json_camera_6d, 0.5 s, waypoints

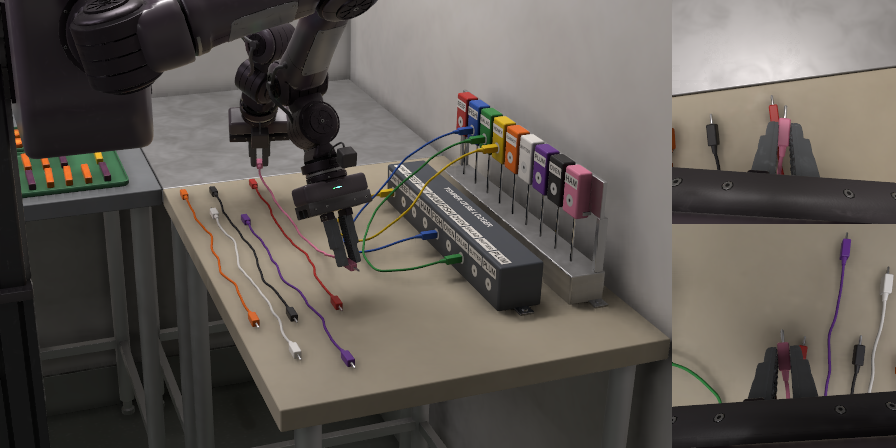R 18 51 1713, 25 97 -1, -84 22 -50, 12. L -146 -124 2137, -5 62 78, 99 -4 9, 11. Base. Camera 812, 0 -92 -40
{"right": {"position": [0.018, 0.051, 1.713], "rotation": [0.479, -0.134, -0.867, -0.840, 0.216, -0.498], "gripper": 0.012}, "left": {"position": [-0.146, -0.124, 2.137], "rotation": [-0.090, -0.782, 0.617, 0.995, -0.041, 0.093], "gripper": 0.011}, "base": [0.000, 0.000, 0.000]}

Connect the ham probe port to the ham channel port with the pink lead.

{"right": {"position": [0.083, -0.010, 1.692], "rotation": [0.719, -0.224, -0.658, -0.582, 0.323, -0.746], "gripper": 0.000}, "left": {"position": [-0.096, -0.115, 2.055], "rotation": [0.241, -0.772, 0.588, 0.963, 0.112, -0.247], "gripper": 0.000}, "base": [0.000, 0.000, 0.000]}
